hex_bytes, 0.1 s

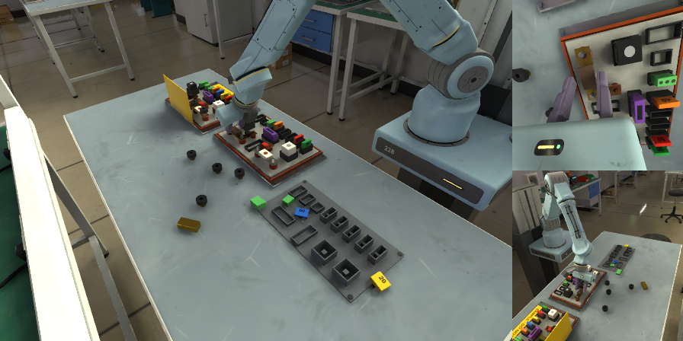R -76 470 759, -24 91 35, 81 -1 59, 33. Base. Camera 533, -4 65 76, 100 6 0

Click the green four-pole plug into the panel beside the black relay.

7B77DF76F7967768C38A4800800800
